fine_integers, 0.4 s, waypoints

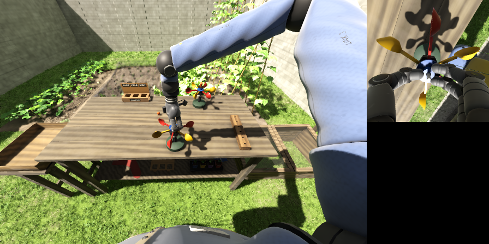R 632 24 991, -2 -1 -100, -93 -36 3, 14, tips 0 -20 158, 15 17 160, -15 16 160. Base. Camera 139 -8 1507, 72 -3 -70, -5 -100 0
63226,2434,99126,25766,-17601,-237,1403,0,-2010,15793,1517,1652,15992,-1517,1633,15986,0,0,0

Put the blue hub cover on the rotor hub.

63261,2431,98218,25768,-17612,-229,8,0,-1693,15677,1517,1346,15843,-1517,1268,15836,-1,6,0
